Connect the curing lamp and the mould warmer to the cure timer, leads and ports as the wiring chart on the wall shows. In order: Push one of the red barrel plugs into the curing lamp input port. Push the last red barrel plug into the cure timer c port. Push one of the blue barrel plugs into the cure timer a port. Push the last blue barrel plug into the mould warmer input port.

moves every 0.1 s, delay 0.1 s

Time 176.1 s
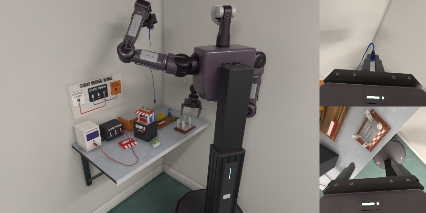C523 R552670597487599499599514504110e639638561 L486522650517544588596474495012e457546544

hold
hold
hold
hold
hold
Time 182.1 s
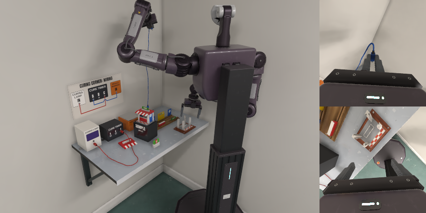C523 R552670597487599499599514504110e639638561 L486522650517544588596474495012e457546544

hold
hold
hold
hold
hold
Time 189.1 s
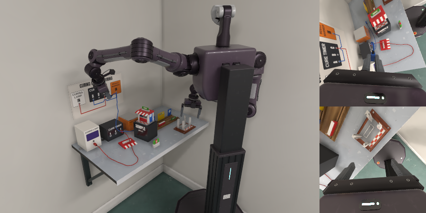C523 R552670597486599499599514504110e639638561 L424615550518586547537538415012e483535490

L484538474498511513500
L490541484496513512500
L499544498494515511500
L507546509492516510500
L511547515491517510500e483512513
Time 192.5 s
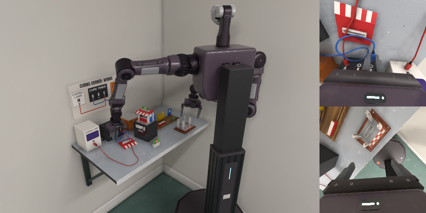C523 R552670597487599499599514504110e639638561 L421694569483597517432501427012e458563521

L496501506
L499500504
hold
hold
hold
L499499499
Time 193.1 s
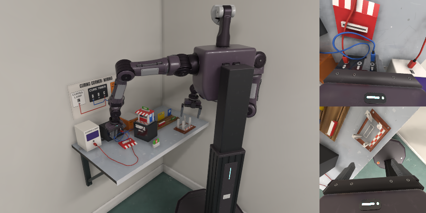C523 R552670597486599499599514504110e639638561 L420694571483597517432501427012e458565523

L498499500501501500500
L497499502
L497499503
L497499504
L497499503
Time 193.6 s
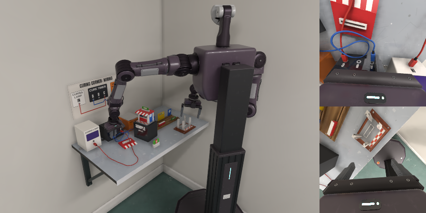C523 R552670597487599499599513504110e639638561 L418694572483597518431502428012e457566523

L497498503
L496498503
L495498504
L494498505
L493498506
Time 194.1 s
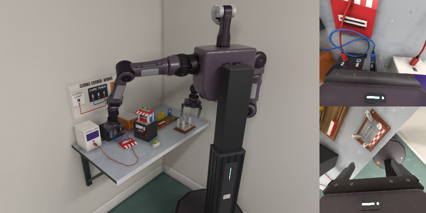C523 R552670597486599499599514504110e639638561 L417695573484597517431502428012e457567525

L492498507501499502500
hold
hold
L497498502
L501498499
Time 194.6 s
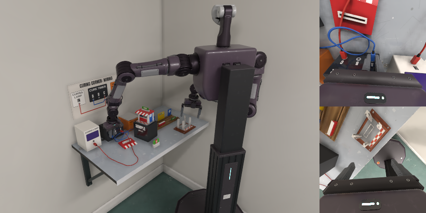C523 R552670597486599499599514504110e639638561 L416695574484597517431501427012e457568526

L501498498
L502498498
hold
hold
L502498498500500500522
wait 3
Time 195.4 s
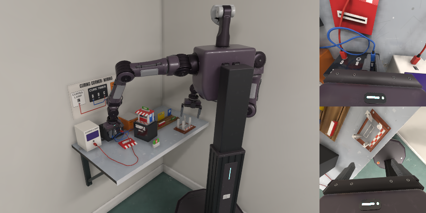C523 R552670598487599499599514504110e639638561 L416695574483597518431502427012e457567525

hold
hold
hold
hold
L501497500
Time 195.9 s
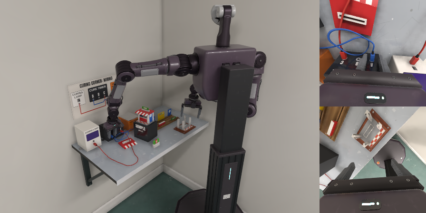C523 R552670597486599499599514504110e639638561 L416694574483597518431501427034e457567525

L502493499
L503486498
L504478498500501500500
L508471502499503499500
L512466507497505499500
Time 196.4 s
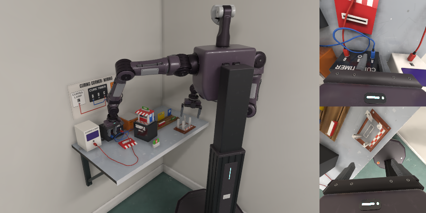C523 R552670597487599499599514504110e639638561 L417689573483597518431501428034e458563521

L517467516496509498500
L522473527496514497500
L525481536495519497500
L527489542495524498500
L529494544496525498500
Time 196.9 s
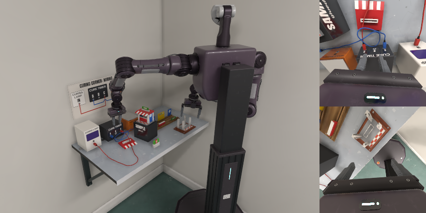C523 R552670597487599499599514504110e639638561 L426674585490599514417500445034e458561520

L529495544496525498500
L529495544496525499500
L530496544496525499500e498518539
L531498542496525499500e500515544
L534501539497524500500
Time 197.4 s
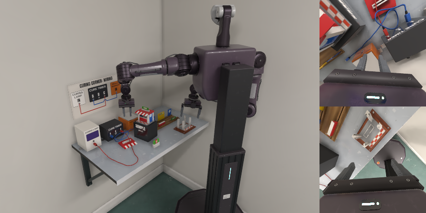C523 R552670597486599499599514504110e639638561 L442671610499600509400500490034e456571538

L537505536497524501500
L539508533497523501500
L540510532497522501500
L537512530498521501500
L531515524498517501500
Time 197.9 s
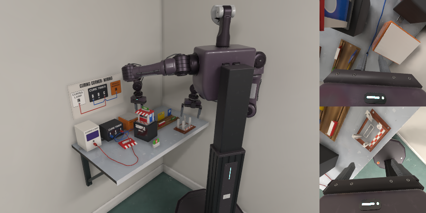C523 R552670597486599499599514504110e639638561 L462675630501600502407500535034e459579560

L522521515499512501500
L514522507500508500500
L508516501
L504508499
L502503499
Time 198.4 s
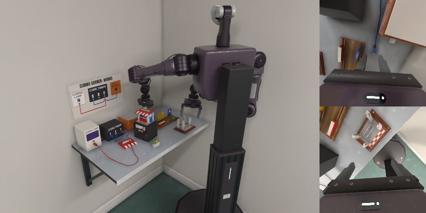C523 R552670598487599499599514504110e639638561 L472685638500600500416500554034e465584572

hold
hold
hold
hold
L500507500500501500500
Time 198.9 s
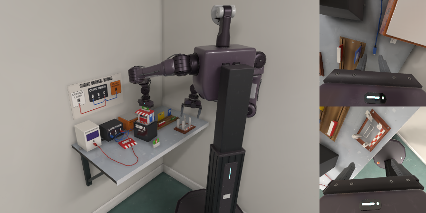C523 R552670598486599499599514504110e639638561 L473686638500600500416500554034e465585572

L499517501500502500500
L499524502500502501500
L499525503500502501500
L499524502500502500500
L499520502501502500500
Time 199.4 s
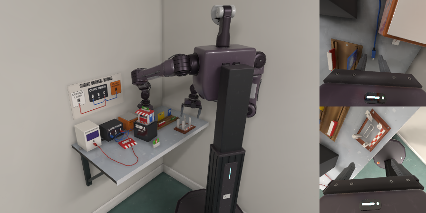C523 R552670598487599499599514504110e639638561 L472698639500600500418500557034e469589575

L500514500
L501508499
L501503499
hold
hold
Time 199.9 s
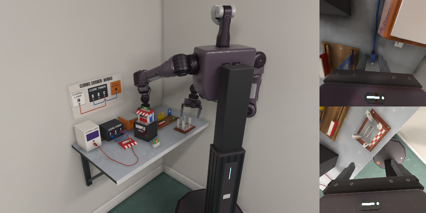C523 R552670597486599499599514504110e639638561 L471704640500600500419500558034e472593578

L501499499500500500466
hold
hold
hold
hold
hold
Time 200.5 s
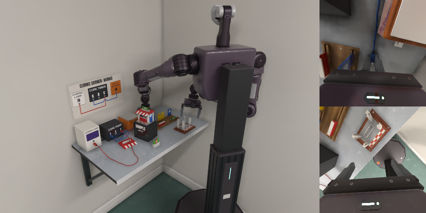C523 R552670597487599499599514504110e639638561 L471704640500600500419500558012e472593578

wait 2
L501495499
L501491499
L501483499500497500500
L501475497500494500500
L500467495500489500500
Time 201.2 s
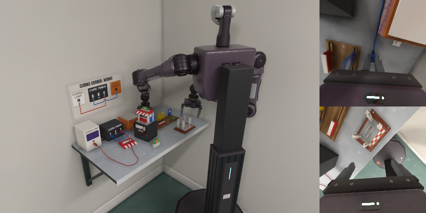C523 R552670598486599499599514504110e639638561 L471699640500600500417500556011e470591576

L499463492500483500500
L498465491500479500500
L496471489499477499500
L493481487499475498500
L492489485499474498500
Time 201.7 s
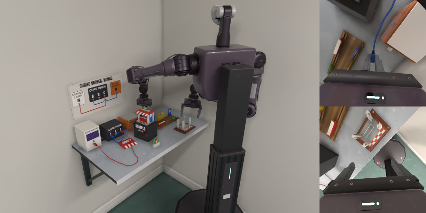C523 R552670597486599499599514504110e639638561 L469681635501600501402501522012e463584568

L491492484500473498500
L491492485500473497500
L491494484500473497500
L490495483501473498500
L490497479501474498500
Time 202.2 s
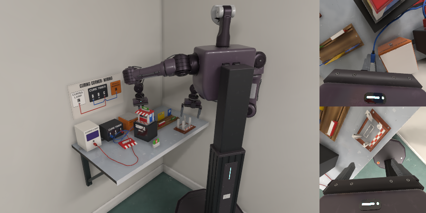C523 R552670597486599499599514504110e639638561 L463678627505600502405506470012e460582558

L489499475501475497500
L489501473502476497500
L490502474502478498500
L494502480502484498500
L497501487501490499500
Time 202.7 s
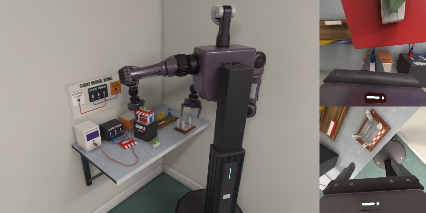C523 R552670597487599499599513504110e639638561 L457679614508599508428511432012e457578543

hold
L500499498500499500500
hold
L501499498
hold
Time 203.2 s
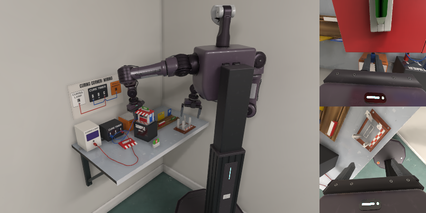C523 R552670598486599499599514504110e639638561 L456679612508599509432512428012e456576540

hold
hold
L502506499
L502513499
L501518499
L501521499
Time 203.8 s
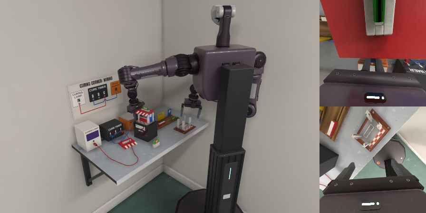C523 R552670597486599499599514504110e639638561 L456682612508599509432512428012e457578540

L501521500
L501519499e502507508
L501514499e501503508
L501509500e501503506
L501506499e502506502
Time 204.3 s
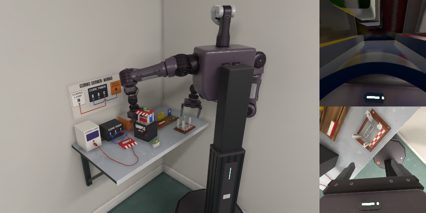C523 R552670598486599499599514504110e639638561 L456693612508599509432512428012e458581544

L501505499e502505502
hold
L500500500
L499499501
L499499502
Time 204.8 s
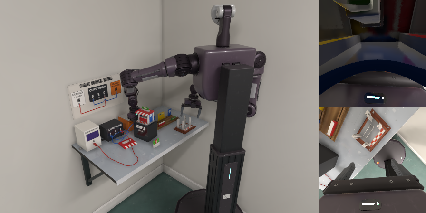C523 R552670597487599499599514504110e639638561 L456696612508599509432512428012e458583545

L499498502
L499498501
L499499501
hold
L500499500
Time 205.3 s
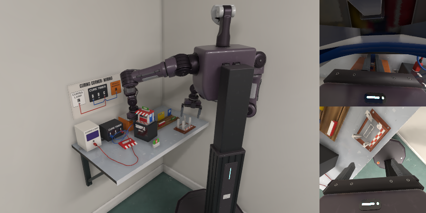C523 R552670597486599499599514504110e639638561 L455695613508599509432512428012e458583546

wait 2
L499499501
L498499502501499501500
L497499504
L495499505
L494499506
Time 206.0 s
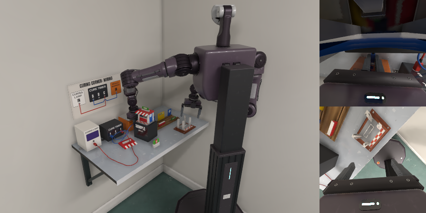C523 R552670597486599499599514504110e639638561 L455695613508599509432512427011e458584547

L493499506
L493499506
hold
L498499502
L501499499
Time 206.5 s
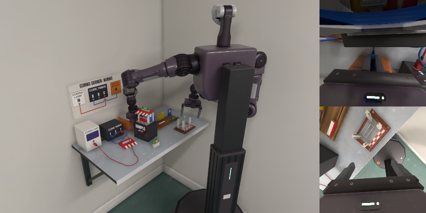C523 R552670597486599499599514504110e639638561 L453695614509599509432512428011e459584548

L502499498
L503499497
hold
hold
L503499497499500500522
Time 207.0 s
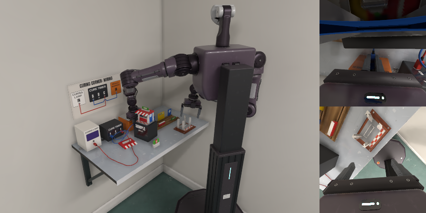C523 R552670598487599499599513504110e639638561 L453696614507599510433512427011e458584547

hold
hold
hold
hold
hold
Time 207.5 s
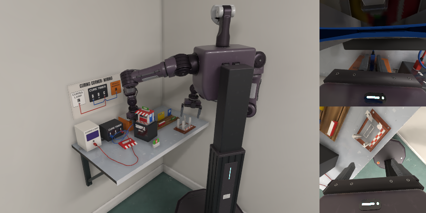C523 R552670597486599499599514504110e640638561 L454696614507599509433512427030e458584547

L501499500
hold
L501497500
L501494499
L502488498
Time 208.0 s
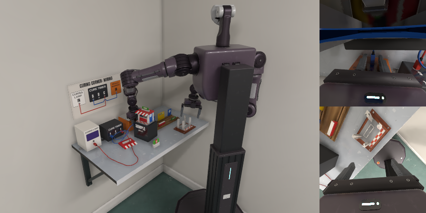C523 R552670598487599499599513504110e639638561 L454695614507599509433512427033e458584547

L502481498
L502474499
L502468499499500501500
L501462498498500501500
L501456499498500502500
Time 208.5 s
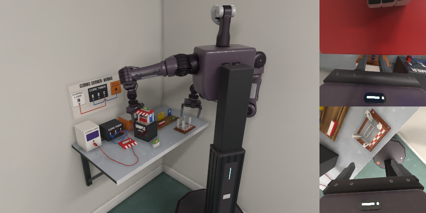C523 R552670597487599499599513504110e639638561 L454682613506599508432510427033e457578543

L501455499497500503500
L500457499497500503500
L501464499497500502500
L501475499
L501486499
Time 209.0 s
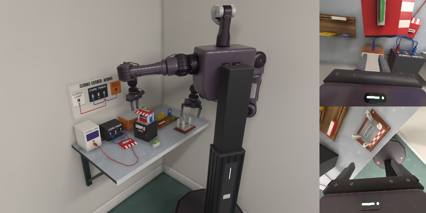C523 R552670597487599499599514504110e639638561 L454660613502600504432504427033e456572540

L501495499499500500500
hold
hold
hold
hold
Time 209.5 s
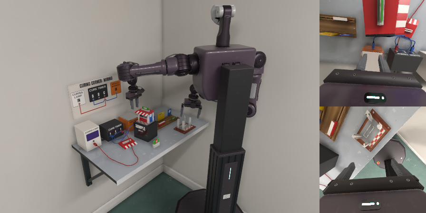C523 R552670598486599499599514504110e639638561 L454658613502600503432503427033e456572540

hold
hold
hold
hold
hold
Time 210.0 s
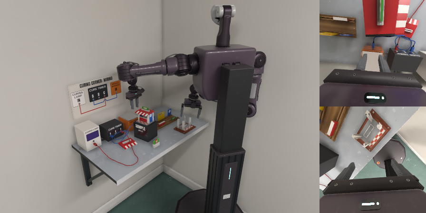C523 R552670597487599499599514504110e639638561 L454658613502600503432503427033e456572540

done
